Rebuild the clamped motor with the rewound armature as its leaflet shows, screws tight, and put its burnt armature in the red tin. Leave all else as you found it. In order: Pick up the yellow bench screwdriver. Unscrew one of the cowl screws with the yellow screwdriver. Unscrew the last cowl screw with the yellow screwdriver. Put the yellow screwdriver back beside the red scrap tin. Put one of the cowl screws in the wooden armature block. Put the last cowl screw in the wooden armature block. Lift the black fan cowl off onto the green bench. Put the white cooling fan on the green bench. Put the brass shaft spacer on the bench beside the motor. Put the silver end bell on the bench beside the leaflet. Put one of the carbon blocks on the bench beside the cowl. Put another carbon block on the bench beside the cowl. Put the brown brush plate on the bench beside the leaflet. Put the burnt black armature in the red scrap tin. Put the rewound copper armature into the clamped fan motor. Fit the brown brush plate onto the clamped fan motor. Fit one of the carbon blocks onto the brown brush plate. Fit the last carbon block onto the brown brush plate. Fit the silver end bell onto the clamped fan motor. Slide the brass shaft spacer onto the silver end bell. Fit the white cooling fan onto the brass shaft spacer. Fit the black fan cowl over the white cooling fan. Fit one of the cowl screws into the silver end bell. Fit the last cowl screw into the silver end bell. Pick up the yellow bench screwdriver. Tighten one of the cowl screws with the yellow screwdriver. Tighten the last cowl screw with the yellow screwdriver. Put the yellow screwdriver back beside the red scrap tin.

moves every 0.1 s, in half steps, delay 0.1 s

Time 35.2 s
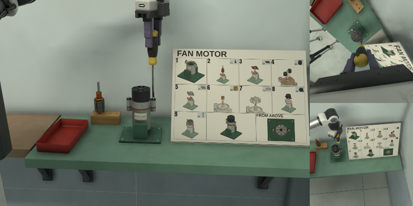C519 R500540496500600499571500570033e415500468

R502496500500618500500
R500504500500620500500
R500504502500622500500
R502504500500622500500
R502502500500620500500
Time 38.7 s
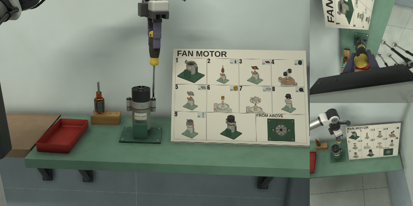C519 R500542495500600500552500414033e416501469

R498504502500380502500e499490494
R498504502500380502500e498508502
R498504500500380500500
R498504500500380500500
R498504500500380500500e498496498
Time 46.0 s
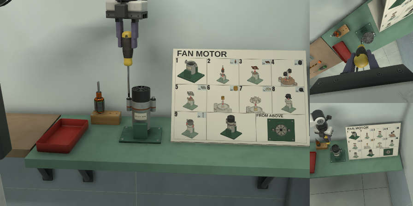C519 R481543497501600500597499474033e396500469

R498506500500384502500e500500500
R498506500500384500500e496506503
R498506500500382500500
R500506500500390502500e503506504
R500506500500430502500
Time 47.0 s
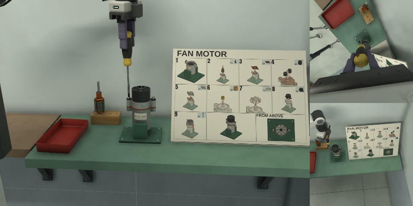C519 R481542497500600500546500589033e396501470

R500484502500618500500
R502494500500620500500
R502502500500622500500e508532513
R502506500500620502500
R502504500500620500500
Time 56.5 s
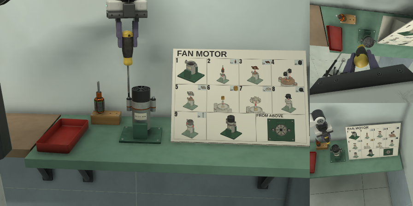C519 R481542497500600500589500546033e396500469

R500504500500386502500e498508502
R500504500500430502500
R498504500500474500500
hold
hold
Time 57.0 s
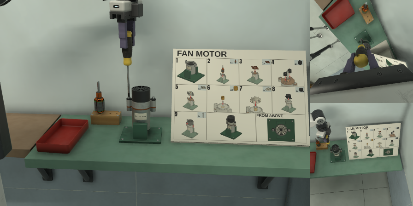C519 R481542497501600500542500591033e396500469

R500492502500550502500
R502482502500602502500
R502484502500620500500
R502496500500620500500
R500504500500620500500
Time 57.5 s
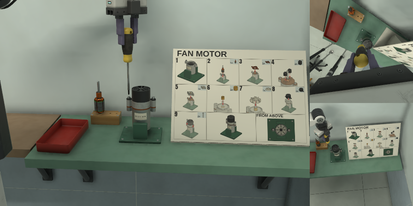C519 R481540497500600500590500543033e397504471

R500506500500622500500
R502502500500620500500
R502500500498620500500
R502500500498620500500e502506502
R500502500500620500500
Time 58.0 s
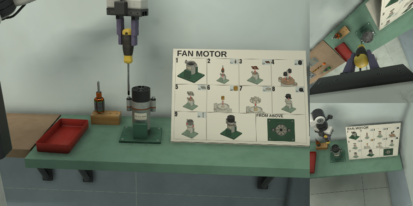C519 R481541497500600500578500437033e398509473

R500500498500620500500
R500500498498622500500e498496498
R502498500498622500500
R500498500500620498500
R500500498500620498500e496498499
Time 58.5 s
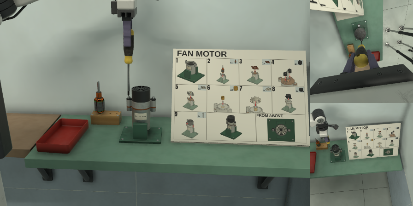C519 R481541497500600500476500403033e398510473

R500500498500620500500e495488495
R500498498500620500500
R500500500498622500500e500502500
R498500500498622500500e498494498
R498498500500620500500
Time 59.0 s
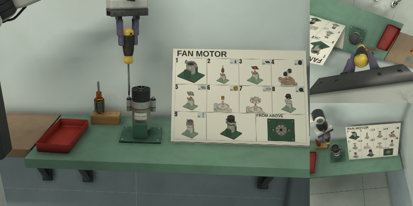C519 R481541497500600500402500479033e398509473

R500502498500620500500e498498498
R500506500500612500500e495494497
R498508500500570500500
R500510500500518500500
R500508500500454500500
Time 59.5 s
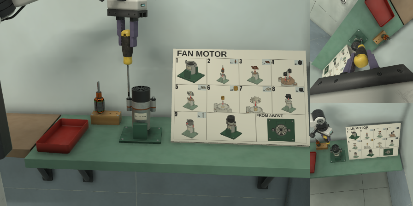C519 R481542497500600500421500561033e397509473

R500506500500406500500
R500504502500384500500
R500504502500378500500
R500504502500376502500e499486494
R500504502500376502500
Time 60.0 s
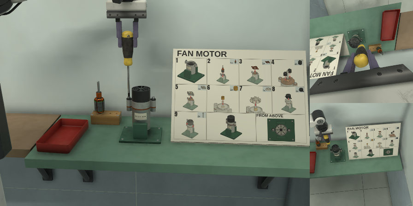C519 R481542497501600500401501487033e396505471

R500504502500378502500
R500504502500378500500
R500504502500378502500e499486492
R500504502500378502500e502498498
R500504502500378502500
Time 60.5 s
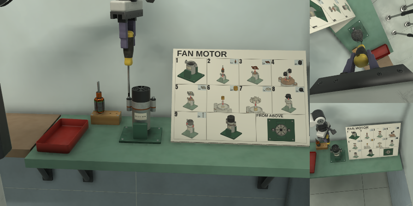C519 R481542497500600500469500405033e397501469

R498504500500376502500e498504502
R498504500502376502500
R498504500500378502500e498506502
R498504502500378500500
R498504502500378502500e500496498
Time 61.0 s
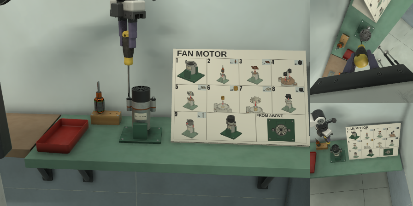C519 R481542497500600500580500440033e396500469

R498504500500378502500e500504502
R500504500500378502500e498504500
R498504500500378502500e500498498
R498504500500378502500e498506502
R500504500500378502500
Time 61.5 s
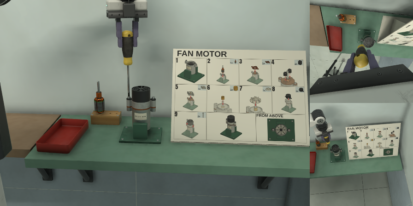C519 R481542497500600500589500546033e396500469

R500504500500388502500
R500504500500428502500e499488494
hold
hold
hold
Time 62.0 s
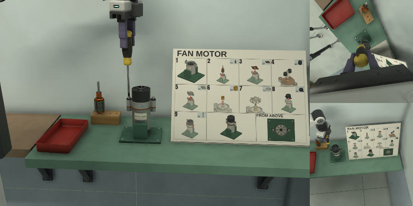C519 R481542497500600500543500590033e396498468

R500492500500550500500
R500482500500600500500
R500486502500618500500
R500496500500620500500
R502502500500620500500
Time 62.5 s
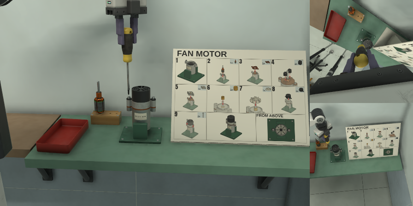C519 R481540497500600500591500542033e397502470

R502506500500620500500
R502504500500620500500
R500502500500620500500
R500500500498620500500
R502500500498622500500e505512503
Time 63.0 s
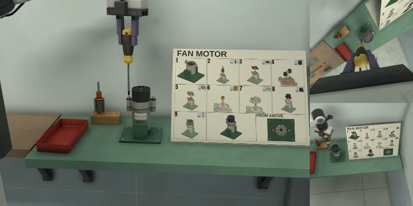C519 R481541497500600500578501437033e398509473

R502500500500622498500e500502500
R500498498500620498500
R500498498500620500500e502502502
R500500500500620500500e500494498
R500500498500620500500
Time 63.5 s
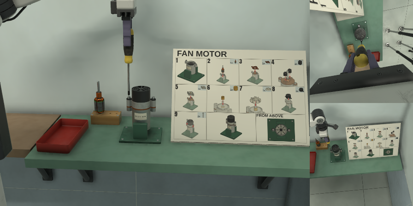C519 R481541497500600500476500403033e398509473

R500500498500620500500e500506502
R500500500498620500500e500494498
R500498500498620500500
R498498498500622500500e498500500
R498502500500622500500e498494498
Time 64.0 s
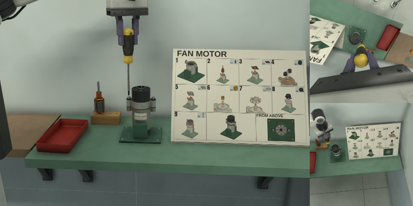C519 R481541497500600500402500479033e398510473

R498502500500620500500
R500504500500612500500
R500508500500570500500
R500510500500518500500
R500508500500454500500
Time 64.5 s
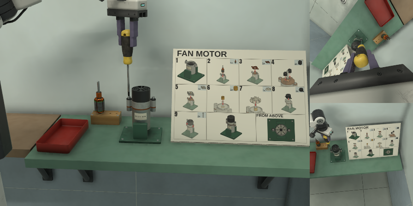C519 R481542497500600500421500561033e398512474

R500506500500406500500
R500504500500384500500
R500504502500378502500
R500504502500376502500
R500504502500378500500
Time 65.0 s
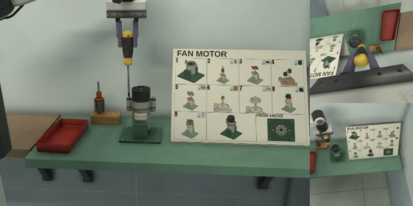C519 R481542497500600500403500476033e397507472

R500504502500378500500e497486494
R500504502500378502500
R500504502500376502500
R498504502500376502500
R498504502500378500500e497484492
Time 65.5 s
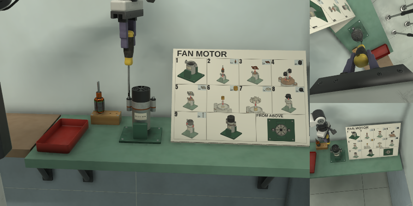C519 R481542497500600500469500405033e397502470

R498504502500378502500e500498498
R500504500500378502500
R500504500502378502500e500502500
R498504500502378502500
R498504502500378500500e499506504
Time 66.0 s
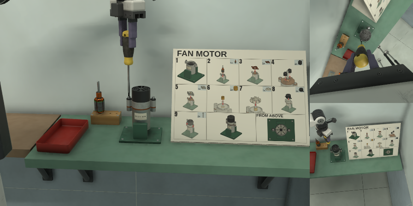C519 R481542497500600500579500439033e397500469

R498504500500378500500
R498504500500378502500e500498498
R500504500500378502500e500504500
R500504500500378502500e501508504
R500504500500378502500e498506502
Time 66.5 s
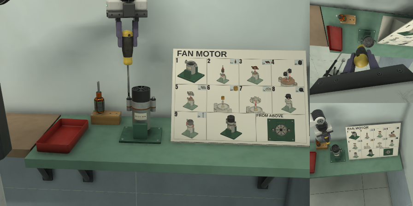C519 R481542497500600500589500546033e396500469

R498504500500388500500e499508504
R498504500500430500500
R500504500500474500500
R500504500500494502500
hold
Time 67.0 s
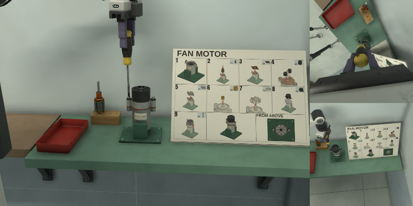C519 R481542497500600500543500590033e396500469

hold
R500492502500550500500
R500482502500600500500
R500486500500620500500
R500496500500622500500
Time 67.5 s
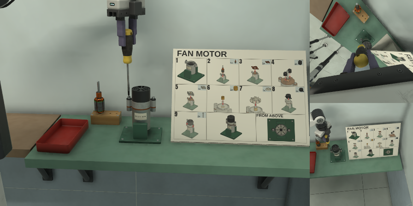C519 R481540497500600500579500562033e397503470

R502502502500620500500
R502506500500620500500e506532513
R502504500500620500500
R500502500500620500500e503510504
R500500500498620500500e500496498
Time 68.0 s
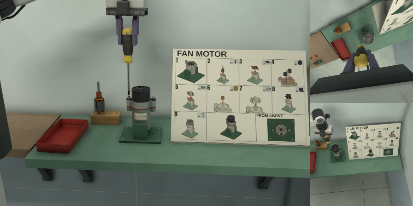C519 R481541497500600500590500456033e398509473

R500498500500622500500
R502500498500622500500e502502502
R502500498500620500500e500494498
R500498498498620500500
R500500500498620500500e502506502
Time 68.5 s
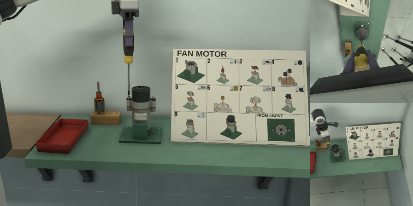C519 R481540497500600501499501400033e398509473

R500502500500620500500e498496498
R500498498500620500500
R500498498500620500500e500506502
R500500500498622500500e497492496
R498500500498622500500
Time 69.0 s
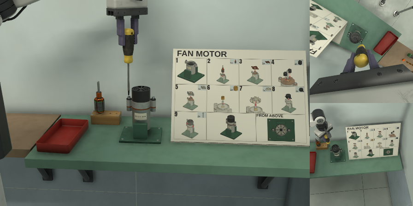C519 R481541497500600500409500458033e398509473

R498498498500620500500
R500502500500620500500e496500499
R500506500500612500500
R498508500500570500500
R500510500500518500500
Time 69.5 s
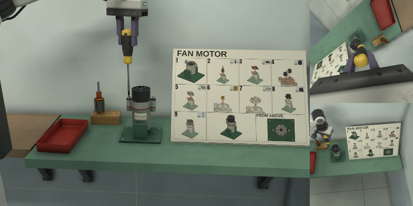C519 R481541497500600500419500558033e398511473

R500506500500456500500e497488496
R500506500500408500500
R500504502500384500500
R500504502500380500500
R500504502500380502500e499486494
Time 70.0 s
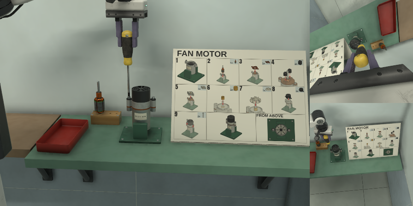C519 R481542496500600500401500510033e397507472

R500504502500380502500
R500504502500380502500
R500504502500380500500
R498504502500380500500
R500504502500380502500e502496498
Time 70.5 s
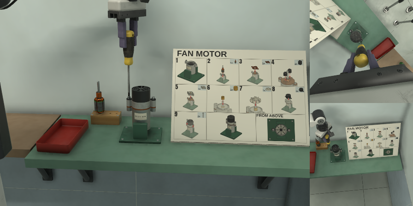C519 R481542497500600500455500411033e396500469

R500504502500378502500
R500504502500380502500e499494496
R498504500502380500500e496504503
R498504500502380502500
R498504502500380502500e498506502
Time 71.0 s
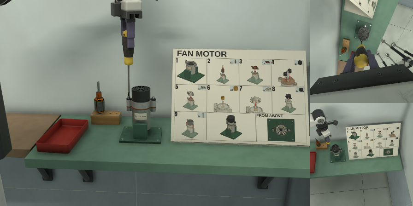C519 R481542497500600500560500420033e397500469

R498504502500380500500
R498504500500380502500e500506502
R498504500500380502500e500504500
R500504500500382502500e500498498
R500504500500382502500e498496498
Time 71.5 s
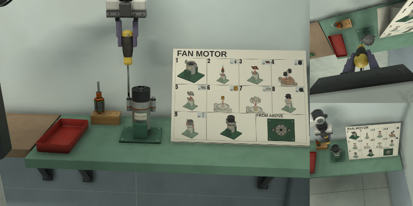C519 R481542497500600500598500518033e396500469

R500504498500382502500e498506502
R498504500500380502500
R498504500500380502500
R500504500500388502500e498478488
R500504498500430502500
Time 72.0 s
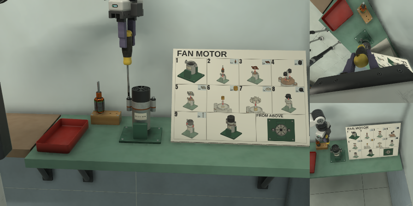C519 R481542497500600500529500596033e396497467

hold
R498504500500496500500
hold
hold
R498482502500524502500
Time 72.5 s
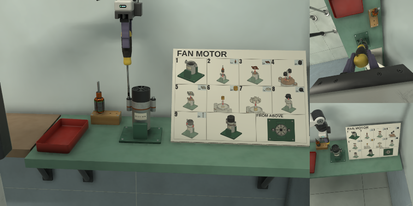C519 R481542497501600500509500600033e396496467

R496462503502550502500
R483456505504578501500
R469466507504600501500
R457482509505610503500
R451494510505612503500
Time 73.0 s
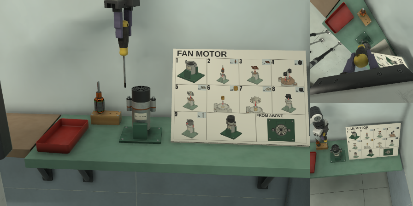C519 R476534498500600503567498574033e392497467

R449500510505612505500
R449502512505612505500
R451508512505610507500e457536507
R453518510504610510500
R461530508504612512500
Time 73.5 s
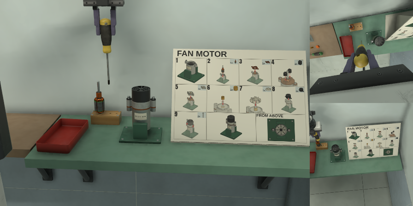C519 R462535501500600508598501480033e379505469

R471540507506612511500
R479546506506612511500e465516494
R483548505504612512500e469518495
R487548504504610513500e478530502
R490552504505610515500
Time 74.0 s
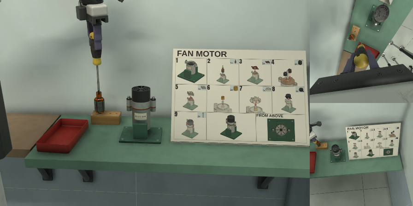C519 R455546503501599513532512406033e371513469

R492552501505612515500
R492552501505612517500
R494552501505610517500
R498552502505610519500
R498552502506610521500
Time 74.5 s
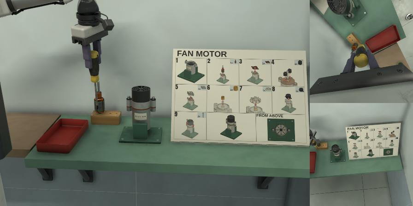C519 R454561504501598518434514426033e367522469

R498550500506608521500
R498548500505598519500
R498544500505580515500
R500536500504548510500
R500526500
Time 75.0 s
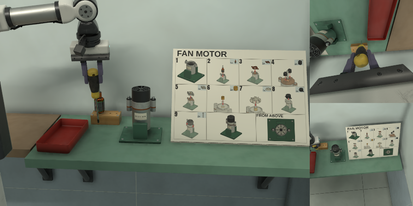C519 R453573504501598522400502498033e365527469

R500512500
hold
hold
R500506486502500500509
R499512470506500499500e489508496
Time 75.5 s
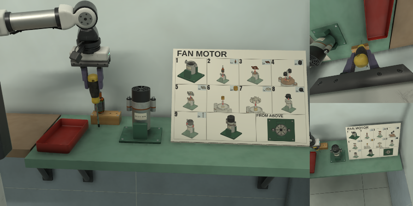C519 R453576504501597523400500506033e364528469

R498522450508500499500e481514493
R495534434506500499500e483516493
R496550426506500501500e487520496
R495556430510500500509
R495558434512500500497
